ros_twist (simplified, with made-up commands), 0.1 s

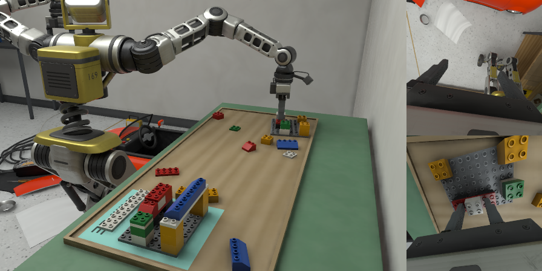R 268 -635 877, 0 0 -100, -98 -19 0, 44. L 288 364 1074, 0 0 -100, 0 -100 0, 110. Base. Camera -951 -834 1272, 86 36 -37, 38 -92 0

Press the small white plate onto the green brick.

right_twist: {linear: {x: -0.014, y: -0.005, z: 0.075}, angular: {x: 0.00, y: 0.00, z: 0.00}}
right_gripper: {position: 0.044}
left_twist: {linear: {x: 0.000, y: 0.000, z: 0.000}, angular: {x: 0.00, y: 0.00, z: 0.00}}
left_gripper: {position: 0.110}
cmd_vel: {linear: {x: 0.000, y: 0.000}, angular: {z: 0.00}}
